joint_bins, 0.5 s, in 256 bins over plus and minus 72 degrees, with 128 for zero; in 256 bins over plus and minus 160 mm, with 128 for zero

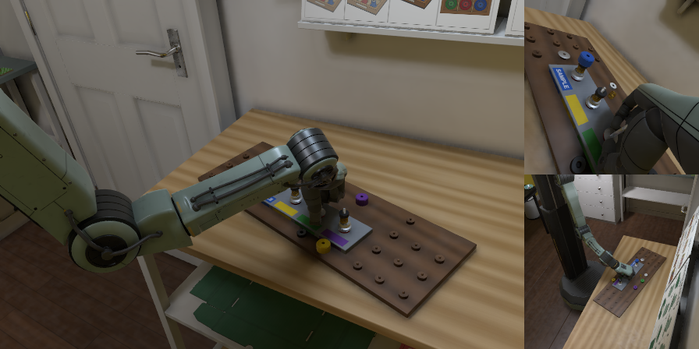R joints 16 15 85 30 -77 -54, 631 -38 830, 0 0 -100, 79 61 0, 10, tips 23 35 129, 24 75 131, 8 53 82, -13 50 73. Torso joints 706. Base. Camera 142 -632 1473, 43 70 -57, 80 -58 -12

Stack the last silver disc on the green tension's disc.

128 128 128 128 128 128 40 128 122 128 127 136 129 128 127 132 128 127 131 128 128 128 128
